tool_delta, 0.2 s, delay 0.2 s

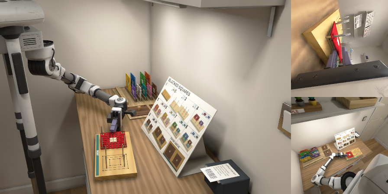R -157 656 1160, -11 17 -98, 3 -98 -18, 16. Base. Camera 702, 0 38 92, 100 0 0

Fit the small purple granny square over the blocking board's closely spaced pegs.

R500501501524501500500 B500500500
